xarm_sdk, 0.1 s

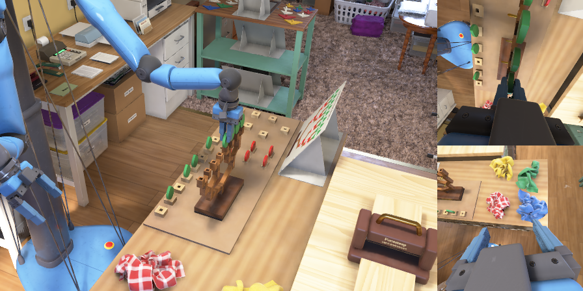R 389 -428 344, 61 16 -78, 26 -97 0, 94. L 655 169 268, 0 -5 -100, 100 0 0, 15. Base. Camera 1135 -1088 1204, -30 75 -59, 92 39 3
right.set_servo_cartesian([389.3, -427.8, 344.2, 180.0, -38.9, 15.0])
right.set_gripper_position(850)
left.set_servo_cartesian([655.1, 169.3, 268.2, -180.0, 3.0, 89.9])
left.set_gripper_position(131)
base.move(0.0, 0.0, 0.0)

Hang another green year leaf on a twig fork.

right.set_servo_cartesian([389.2, -427.6, 344.4, 180.0, -38.9, 15.0])
left.set_servo_cartesian([655.1, 169.4, 268.3, -179.9, 3.0, 89.9])
left.set_gripper_position(290)
